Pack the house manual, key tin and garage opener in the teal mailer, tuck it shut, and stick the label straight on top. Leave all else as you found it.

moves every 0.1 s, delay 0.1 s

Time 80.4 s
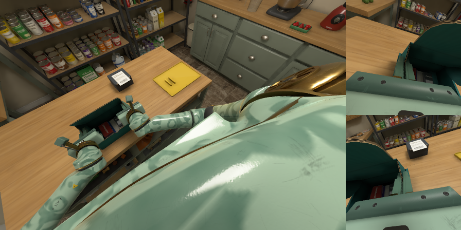C561 R439627336438536570576502565003e544609309 L401629301436535569573497569003e405602198

R506514497506499506521 L501518492505500506500
R504509499502500503500 L500513494502499501500
hold
R500501499498500499500 L499506497497499498500
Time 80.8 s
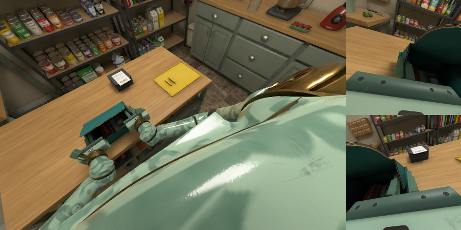C561 R442633335434519573574501567024e548610307 L402634299435518574575498567002e408604195

R501500497
R512497489
R523494481499500500500
R529492483495500502500
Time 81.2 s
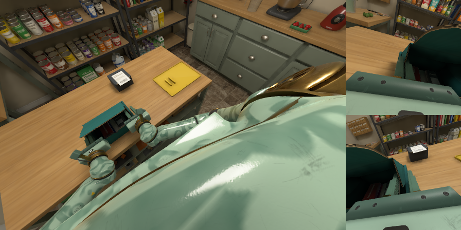C561 R444632333434521572574501567024e551610306 L402635298435518573574498567002e408604195

R529493491491501503500
R526495502487501504500
R521497510483501505500
R518497512482501506500
